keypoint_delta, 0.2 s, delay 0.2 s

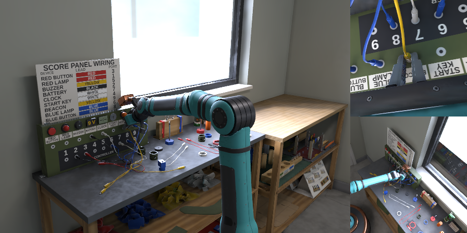R -250 508 1536, -56 62 55, -70 0 -72, 12. Camera 1508, 0 28 96, 100 -1 0

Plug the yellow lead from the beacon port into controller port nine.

R504499497510501508492501490
